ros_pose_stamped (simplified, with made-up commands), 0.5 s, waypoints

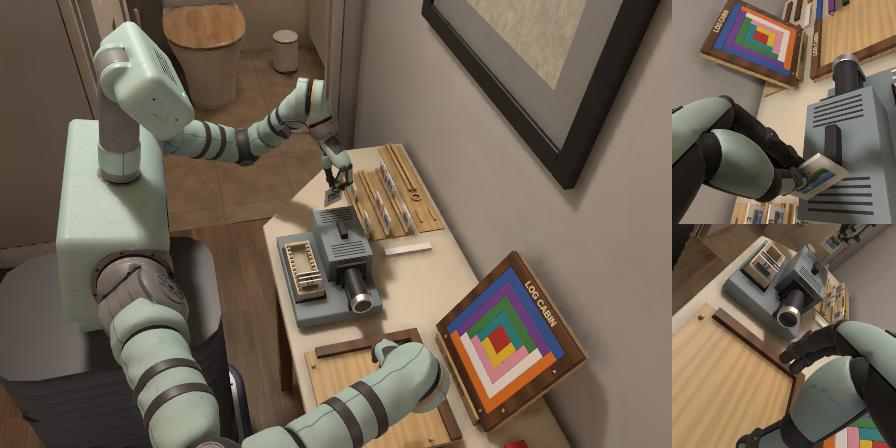R 443 -350 172, 0 0 -100, 18 98 0, 68, tips 13 -1 104, 18 80 105, 4 79 105. L 485 114 198, -4 -6 -100, -57 82 -2, 0, tips 12 -32 105, 17 -42 106, 4 -45 104. Base. Camera 206 -782 1013, 22 67 -71, 96 -26 5
right_pose: {position: {x: 0.4425, y: -0.3501, z: 0.1722}, orientation: {x: -0.089, y: -0.996, z: -0.002, w: 0.000}}
right_gripper: {position: 0.0681}
right_thumb: {thumb_x: 0.0127, thumb_y: -0.0010, thumb_z: 0.1043}
right_index: {index_x: 0.0178, index_y: 0.0800, index_z: 0.1055}
right_middle: {middle_x: 0.0037, middle_y: 0.0795, middle_z: 0.1054}
left_pose: {position: {x: 0.4850, y: 0.1140, z: 0.1978}, orientation: {x: 0.297, y: -0.954, z: 0.020, w: 0.029}}
left_gripper: {position: 0.0000}
left_thumb: {thumb_x: 0.0123, thumb_y: -0.0319, thumb_z: 0.1048}
left_index: {index_x: 0.0175, index_y: -0.0423, index_z: 0.1055}
left_middle: {middle_x: 0.0040, middle_y: -0.0454, middle_z: 0.1044}
base: {forward: 0.0000, left: 0.0000, turn_left: 0.000}

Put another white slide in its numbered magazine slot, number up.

right_pose: {position: {x: 0.4425, y: -0.3504, z: 0.1719}, orientation: {x: -0.089, y: -0.996, z: -0.002, w: 0.000}}
right_gripper: {position: 0.0685}
right_thumb: {thumb_x: 0.0124, thumb_y: -0.0019, thumb_z: 0.1051}
right_index: {index_x: 0.0179, index_y: 0.0804, index_z: 0.1055}
left_pose: {position: {x: 0.4159, y: 0.0138, z: 0.1870}, orientation: {x: 0.097, y: -0.994, z: 0.029, w: 0.049}}
left_gripper: {position: 0.0006}
left_thumb: {thumb_x: 0.0147, thumb_y: -0.0420, thumb_z: 0.1017}
left_index: {index_x: 0.0169, index_y: -0.0363, index_z: 0.1036}
left_middle: {middle_x: 0.0041, middle_y: -0.0427, middle_z: 0.1030}
